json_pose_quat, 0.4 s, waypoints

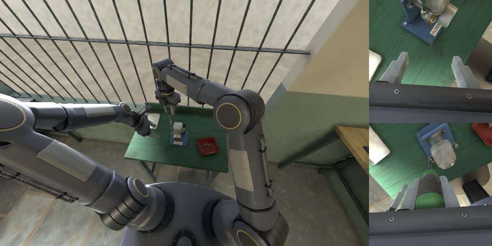R 468 156 1070, 0 0 -100, -39 -92 0, 29. L 404 234 965, 24 -44 -87, -87 -49 0, 70. Base. Head 9 52. Camera 46 13 1535, 61 9 -79, 15 -99 0
{"right": {"position": [0.468, 0.156, 1.070], "rotation": [0.001, -0.980, 0.198, -0.001], "gripper": 0.029}, "left": {"position": [0.404, 0.234, 0.965], "rotation": [0.132, 0.833, -0.489, 0.224], "gripper": 0.070}, "base": [0.000, 0.000, 0.000], "head": [0.155, 0.907]}

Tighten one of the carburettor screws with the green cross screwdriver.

{"right": {"position": [0.467, 0.156, 1.075], "rotation": [0.000, -0.866, 0.499, 0.000], "gripper": 0.019}, "left": {"position": [0.404, 0.234, 0.964]}}
